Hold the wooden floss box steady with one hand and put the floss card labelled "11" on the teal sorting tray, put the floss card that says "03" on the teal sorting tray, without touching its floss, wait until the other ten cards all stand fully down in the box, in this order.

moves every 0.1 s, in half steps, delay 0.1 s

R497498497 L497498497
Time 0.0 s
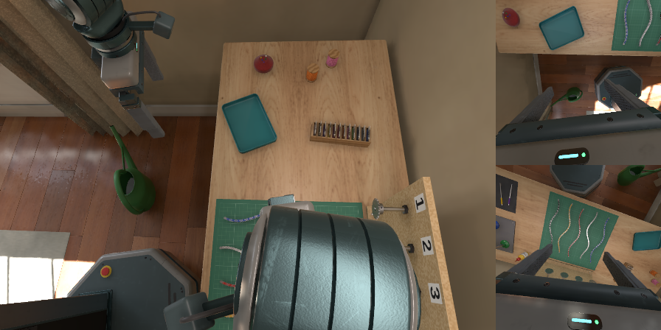C569 R504607249500600500488500599128e482552167 L443628333500600500512500401128e368540368

L499498499
L500498503
L503498508499498496500
L506498517497494494500
L511498525496492493500e483522508
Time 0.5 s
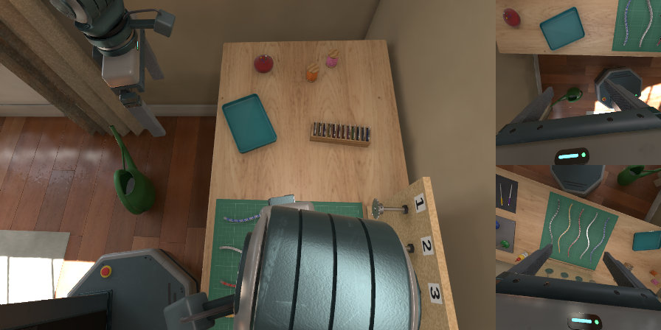C569 R504607249500600500488500599128e482552167 L444628334501600499513499401128e367542369

L514500534494490492500e482524507
L518502541493490490500e476532510
L521506547494488489500
L523510551493488487500
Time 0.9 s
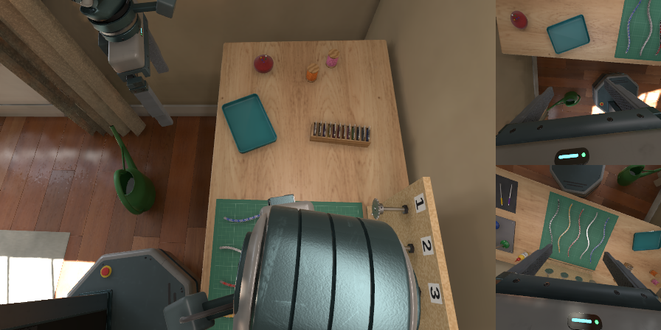C569 R504607249500600500488500599128e482552167 L446628340506600496518495402128e363546370

L524516555492486486500
L527520555489486486500
L531526554489488486500e486574511
L535530549489490486500e493576510
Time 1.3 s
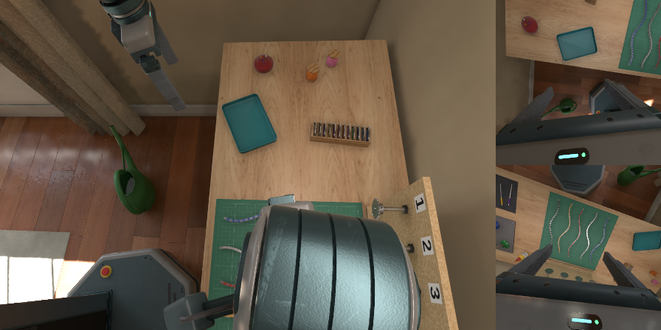C569 R504607249500600500488500599128e482552167 L451631349514598490525487404128e358557372

L538536544490490487500e506586508
L544540538489492489500e510594507
L548544531489494489500e523598506
L552544524489496489500e530598501
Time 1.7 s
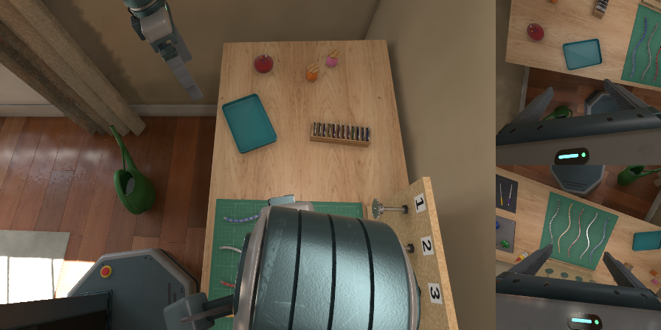C569 R504608249500600500488500599128e482552167 L458638357522596484529478407128e358569374

L557544514490498490500e538588499
L559542506492502492500e547580496
L564538499493502490500e552572493
L564534493494504492500e555566490
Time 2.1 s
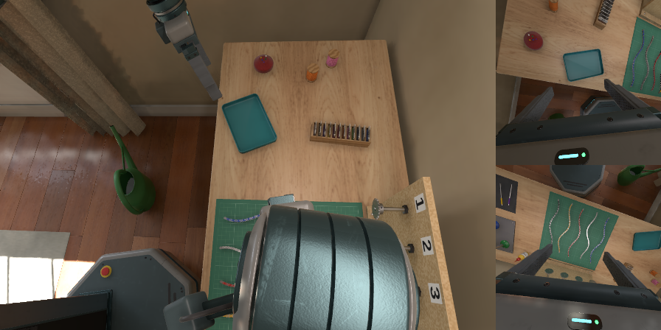C569 R504607249500600500488500599128e482553167 L468646360527594478528470409128e363584374

L562530489496504493500e557556489
L559526486497506494500e557544489
L554520486497506494500
L547514484
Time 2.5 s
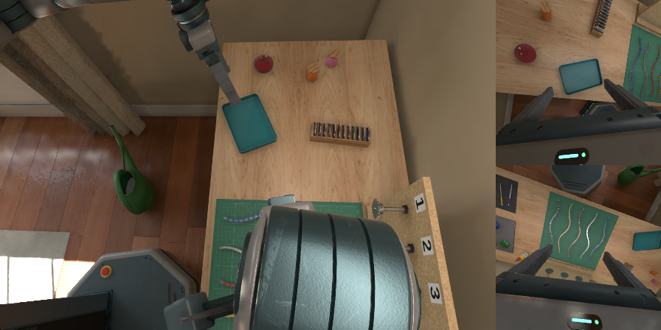C569 R504608249500600500488500599128e482552167 L479651359530592474524466409128e372593372

L540510486499504496500e541522490
L530508487
L523502492501502496500
L513500493
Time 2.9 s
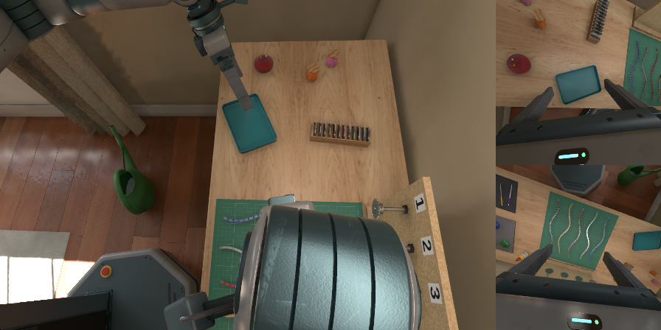C569 R504607249500600500488500599128e482552167 L486654357531591472521465409128e380597371

hold
hold
L497498497500500500500
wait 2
L499496499
L500496497500500500497
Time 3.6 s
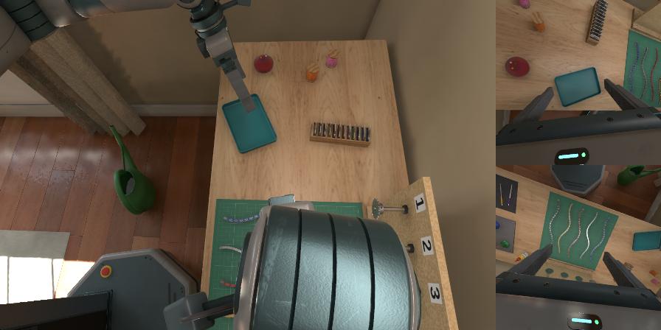C569 R504607249500600500488500599128e482552167 L487654356532591473521465409128e380598371

L511496494503502500500
L528494489506506497493
L552492479510508496500
L575492470513512496492
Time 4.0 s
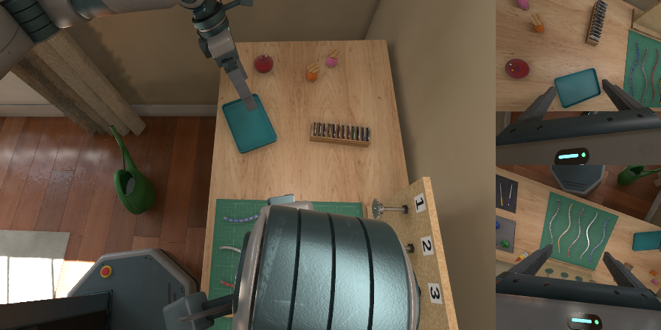C569 R504607249500600500488500599128e482552167 L490654356532591474519467408118e385600369

L595490465514514494500
L607490460518516493491
L616488458520518492500
L619488455520518492492
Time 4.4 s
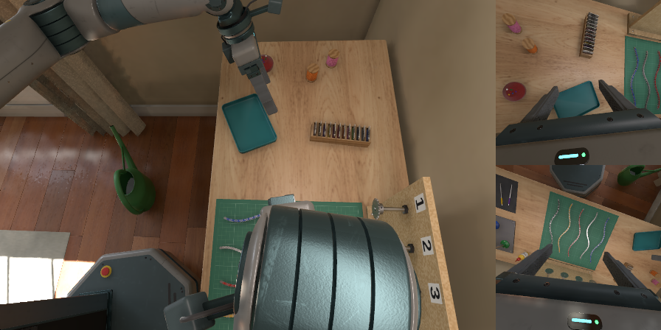C569 R505607249500600500488500599128e482552167 L504653351532592478511473404101e397604365

L619486455520518492500
L619488455520518492491
L620488456521518490500
L619490458521518490496
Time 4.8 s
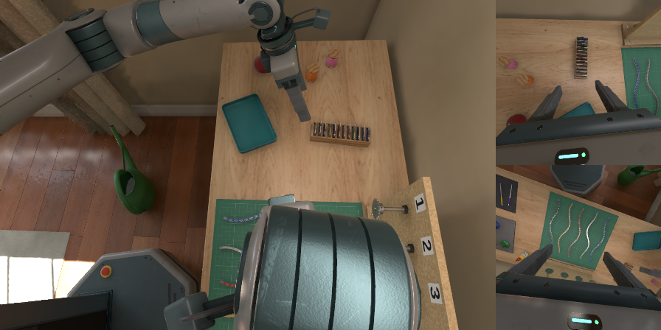C569 R504607249500600500488500599128e482552167 L524651344534593484500483401084e417606355

L607506460520518492500
L591530466520516492500e579494432
L562550477516512493500
L537558489511508494500
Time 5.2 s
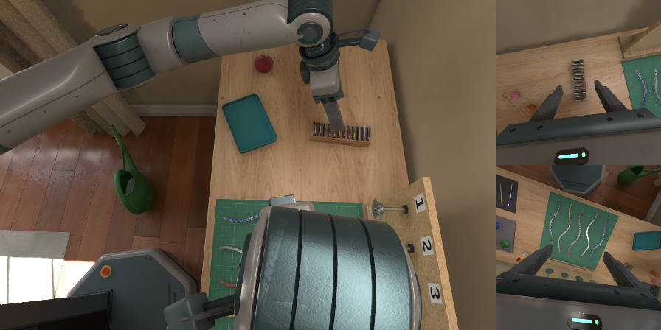C569 R505607248500600500488500599128e482552167 L543652338536593490488494401080e434604343

L516548496507504496500
L506534497
L501516499503502497500
hold
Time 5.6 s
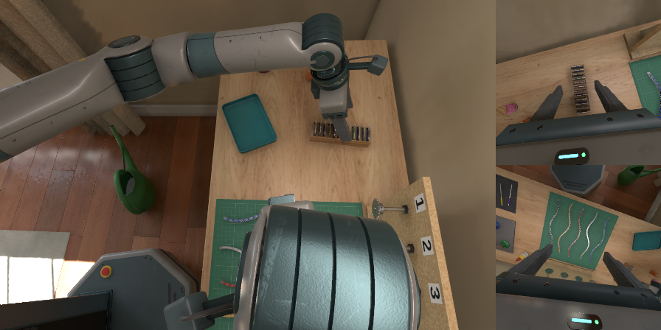C569 R504607249500600500488500599128e482552167 L548661337538592494484500401080e437607339

hold
L497496497
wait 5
L497496497
L496494496
hold
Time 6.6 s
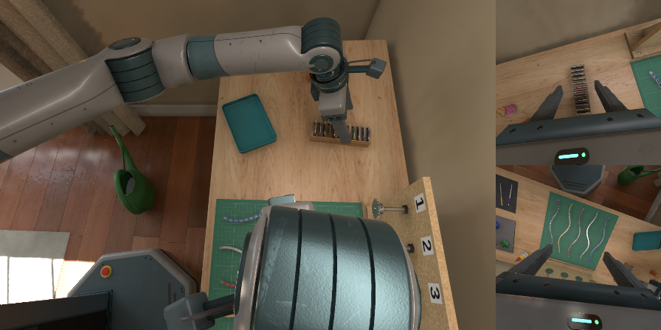C569 R504607249500600500488500599128e482552167 L549662336538592494484500401080e437607339

hold
hold
L497502497499500496500
L499508496499500490497
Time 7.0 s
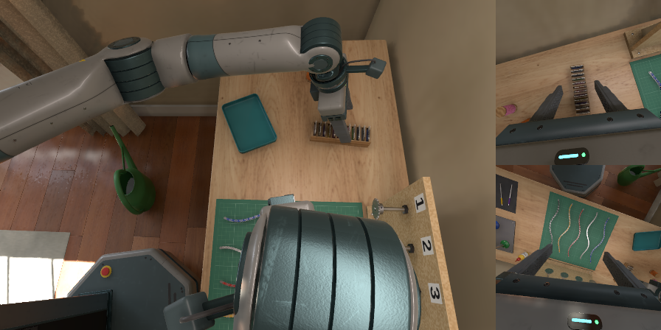C569 R504607249500600500488500599128e482552167 L548662336539592494484500401080e437607339

L499522496497500483500
L501532493497500477493
L500544494496500476500
L501550496494500477496
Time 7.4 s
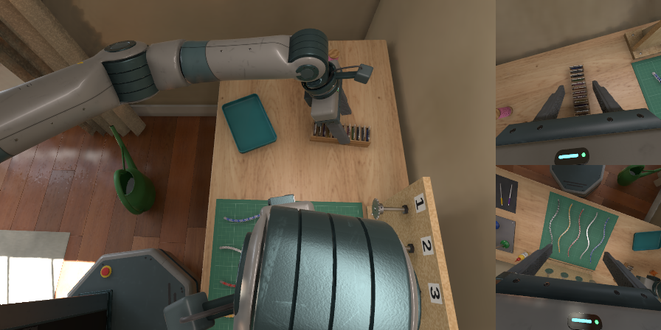C569 R504607249500600500488500599128e482552167 L549667336549587493484501401070e430614342

L500546497496500482500
L500536497497500486500
L500520497
hold
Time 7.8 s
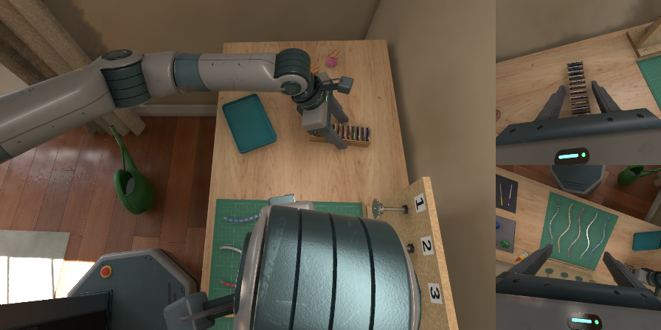C569 R504607249500600500488500599128e482552167 L549674336556583491484500401066e426619343

hold
hold
L497498497500500500471
hold
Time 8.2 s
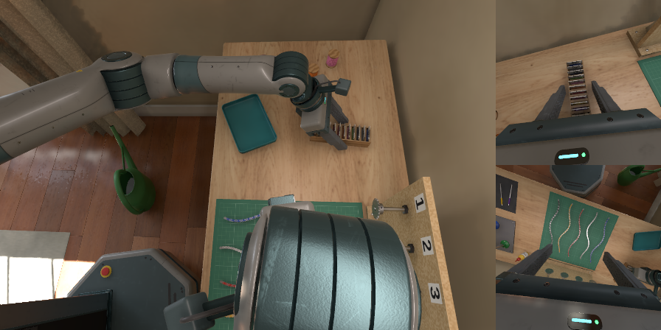C569 R504607249500600500488500599128e482552167 L549675336557582491484500401063e425620343

hold
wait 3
R500504503503506503500 L497482497500502500490
R501512510506512506494 L494468494500506500500
R503522517510518510500 L489462489501518499500
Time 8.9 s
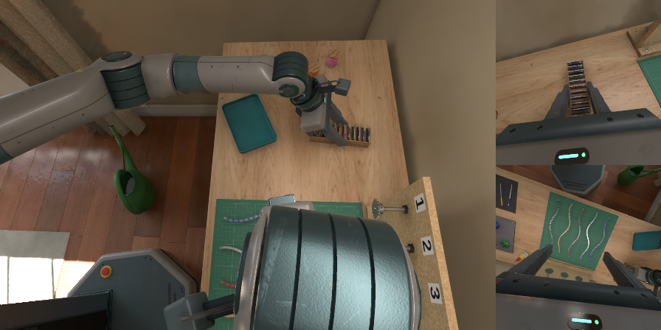C569 R505608249499600500489499599128e482553167 L549674335556582490483500401043e425619344

R506528523513524513496 L479470482500530500500
R506536528517530517500 L472480475500540500500
R508540534518536518495 L467486473500544500500
R510544535521538518500 L466492472500546500500
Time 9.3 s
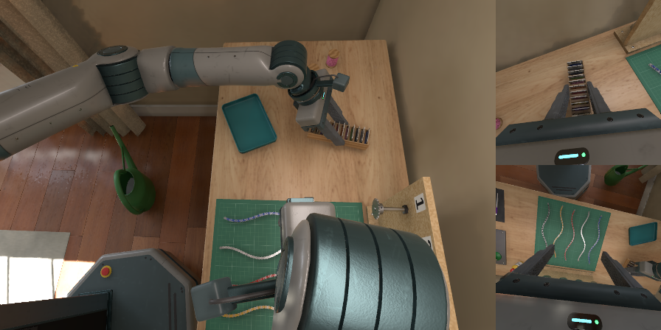C569 R506613254491599509504492600113e483560168 L546670333554582481467500406043e424617346

R510544535521538518495 L465494470500548500500
R510544535521538518500 L465496470500550500500
R510544535520538520496 L463494469500550500500
R511544534521538521500 L465496470500550500500
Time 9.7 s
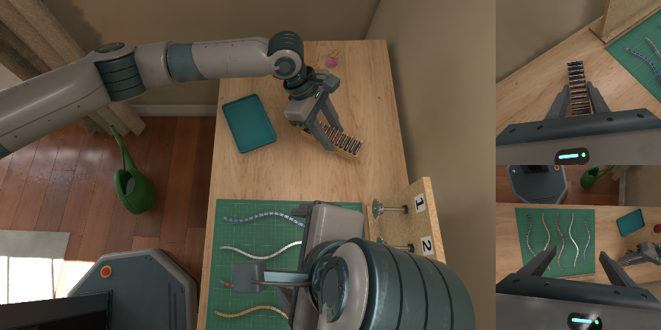C569 R508621260484596523528482594104e484569167 L540669328546582467442500419043e424617346

R511544534521538521495 L465496470500548500500
R511544534523538520500 L465496470500548500500
R513544535521538518495 L465494470500548500500
R511544534521538518500 L463494472500550500500
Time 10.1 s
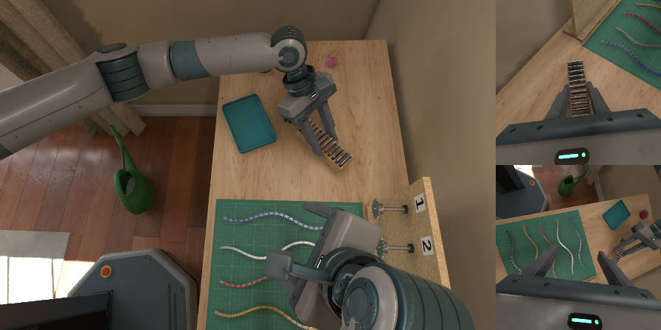C569 R510629266479590538551477583094e485579165 L535669323535582455421500439043e426616345

R513542535520538520495 L463496472499550501500
R511542534520538520500 L462496470499550501500
R513542535520538520496 L463496472500548500500
R511544534521538518500 L462498473500548500500
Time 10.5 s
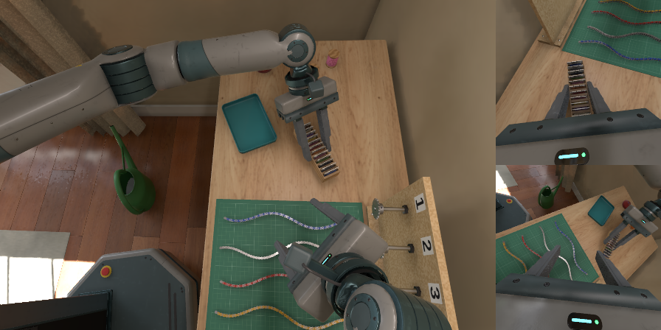C569 R512636272478583551568476569089e484586164 L530669319522582447408500461043e430615342

R511544534523538520495 L462498473500548500500
R513544533523538520500 L463500475500546500500
R513544533520538520497 L466504475500544500500e538482470
R513544530520538520500 L472512480500536500500
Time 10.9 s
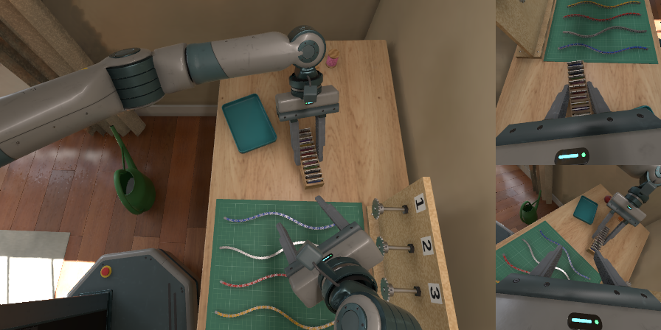C569 R515644278482574565584478549080e483597161 L524670315507582443401500488043e435613339

R510546527520538520500 L477520486500526500500
R508548523521540518500 L484522490500516500500
R507552518521538518500 L492518494
R504554513521538518500
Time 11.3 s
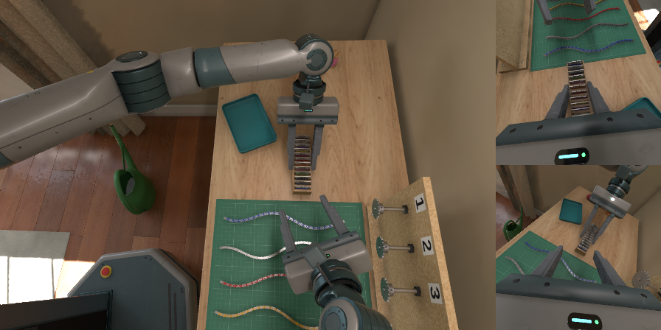C569 R517653284491563577596485524077e480610157 L520673312496582442400500507043e438613335

R504554510520538520497
R501550507518534518500
R500542506516528516500
R500530503513520510500
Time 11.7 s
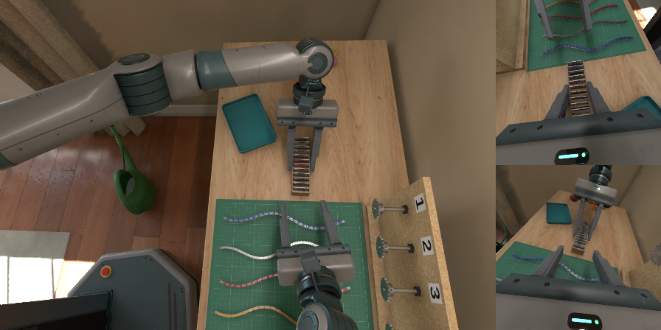C569 R518662286501554584600496502074e476620154 L520675312496582442400500507043e439613335

R500520500508514506500
R499508499506508503500
hold
hold
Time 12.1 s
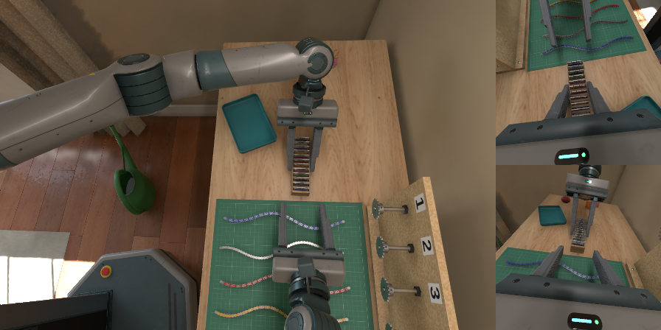C569 R518666287506550586600499494074e475623153 L520675312496582442400500507043e439613335

hold
R499498499
hold
L497498497500500500513
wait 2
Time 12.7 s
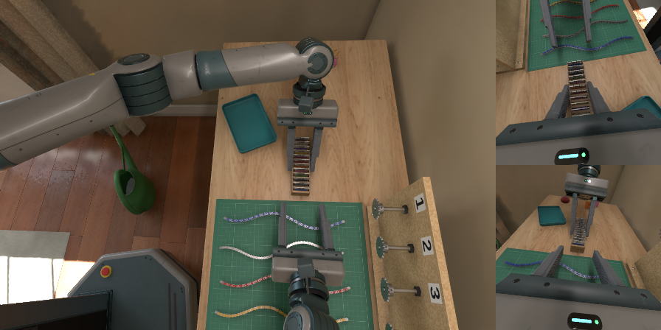C569 R518666287506550587600500493074e475624153 L520675312496582442400500507056e439613335

L497496497
R497500503500500500497 L497490494
R499508516 L497480492
R499518533500502500494 L496468482
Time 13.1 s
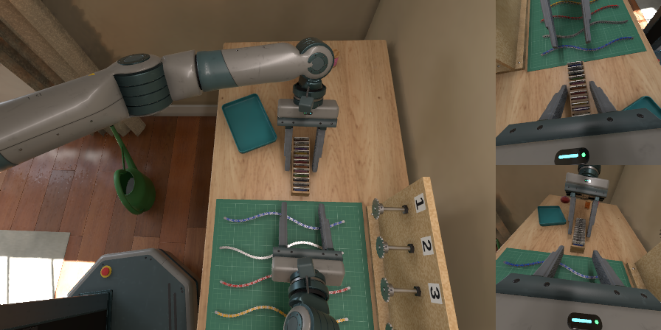C569 R518667287506550587600500493071e475624153 L520674312496582442400500507056e439613335

R501528549 L494456472
R500530557500502500496 L493458462501500499495
R500530554 L493470456
R500524542 L493484459500500500494
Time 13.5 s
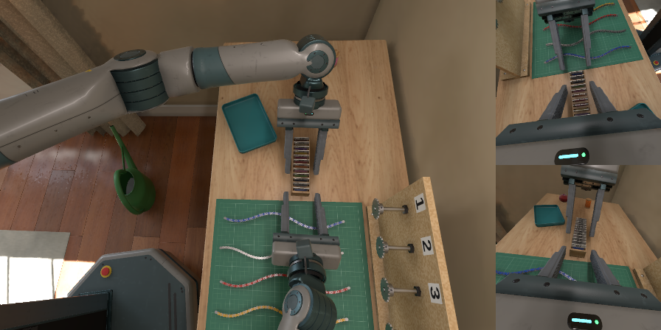C569 R519672297506550587600500493061e472626165 L519668307496582443400500507051e437613337

R500518528 L494494466
R501508516 L494496477
R499502507 L496498487
hold
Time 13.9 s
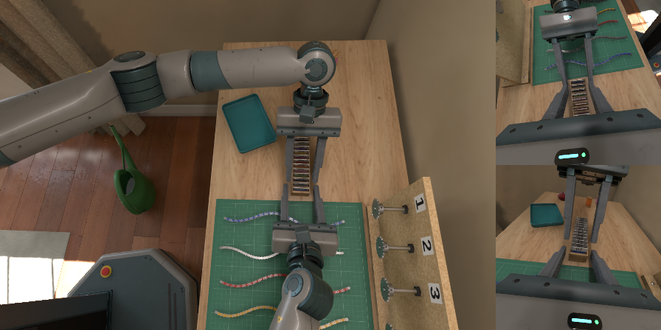C569 R519675301506550586600500493061e470627170 L519667302496582443400500507050e436614337

hold
hold
hold
R497496497500500500476
hold
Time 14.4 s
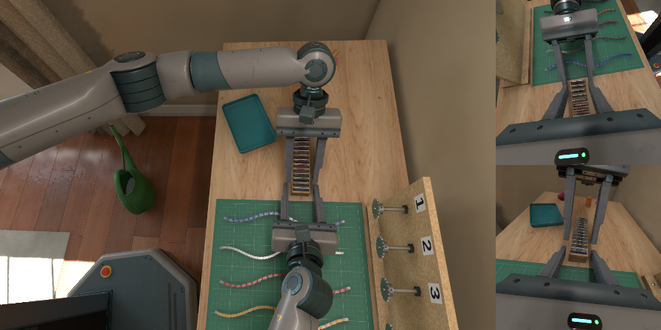C569 R519675301506550586600500493061e470627171 L519667302496582443400500507050e436614337

hold
hold
hold
R497496497500500500490
hold
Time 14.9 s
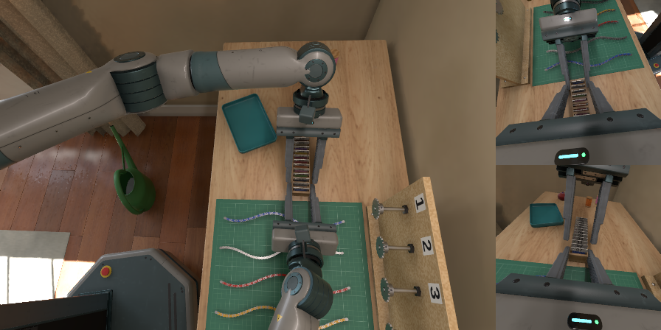C569 R519675301506550586600500493043e470627171 L519667302496582443400500507050e436614337

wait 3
R496494496
hold
R496494496
hold
hold
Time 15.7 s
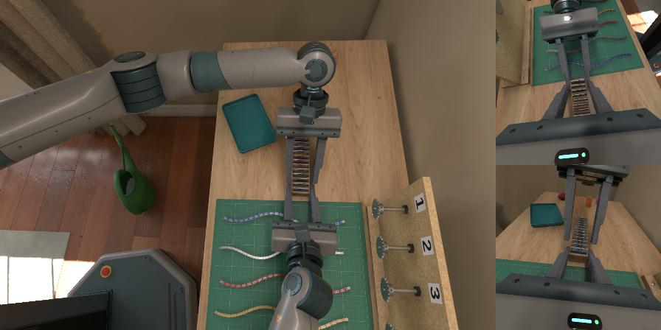C569 R519675301506550586600500493043e470627170 L519667302496582443400500507050e436614337

L497498497
L497500497
hold
L497498497500500500483
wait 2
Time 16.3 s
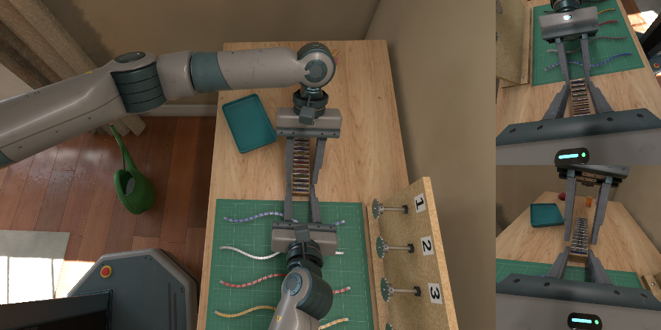C569 R519675301506550586600500493043e470627170 L519668302496582443400500507037e436614337

L499498499500500500493
hold
L500498497500500500504
hold
L497496497
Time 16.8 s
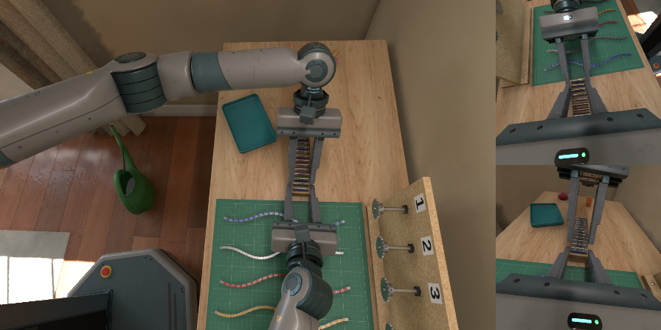C569 R519675301506550586600500493043e470627170 L519668302496582442400500507037e436614337

hold
hold
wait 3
L497490497
L497484497
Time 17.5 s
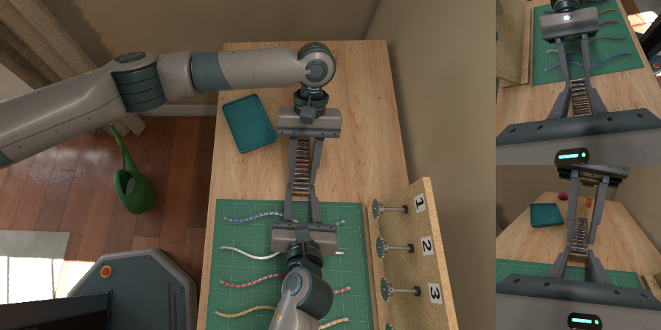C569 R519675301506550586600500493043e470627170 L519667302496582442400500507037e436614337

L497472497
L497466497
R497496497 L497460497
L499454499
